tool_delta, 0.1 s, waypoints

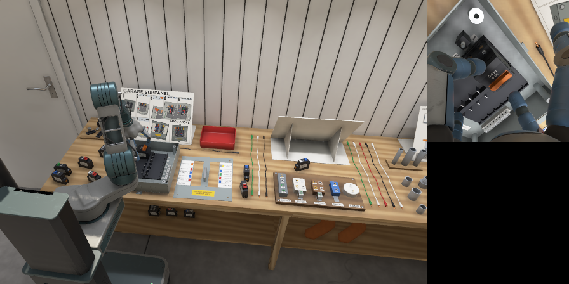R -376 1038 1199, 23 96 14, 97 -23 -4, 54, tips 0 -36 156, 97 0 156, 0 37 158, -98 0 156. Base. Camera 1939, 1 65 76, 100 -1 0

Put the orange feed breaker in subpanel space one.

R504467477500500501505t500499500i514500492m500503500r485500491 B500500500
